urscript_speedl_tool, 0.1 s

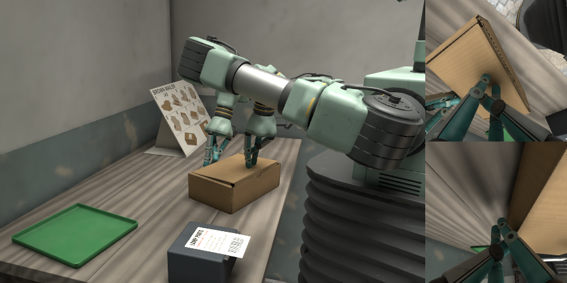R -6 396 1081, -26 91 -31, 39 -20 -90, 25, tips 0 36 128, 6 8 154, -13 7 155. L 128 355 977, -10 99 9, 75 14 -64, 32, tips 0 -34 130, 14 -13 156, -15 -9 156. Base. Camera 1286, 0 29 96, 100 0 0

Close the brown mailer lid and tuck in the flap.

speedl(in_tool([0.000, 0.000, 0.000, 0.00, 0.00, 0.00]), a=5) # right
rq_move(212) # right
set_thumb([0.000, -0.009, 0.011]) # right
set_index([0.000, 0.000, 0.000]) # right
set_middle([0.006, -0.009, 0.006]) # right
speedl(in_tool([-0.005, 0.006, 0.035, 0.00, 0.00, 0.00]), a=5) # left
rq_move(204) # left
set_thumb([0.000, 0.000, 0.000]) # left
set_index([0.000, 0.000, 0.000]) # left
set_middle([0.000, 0.000, 0.000]) # left
set_base([0.000, 0.000, 0.00])
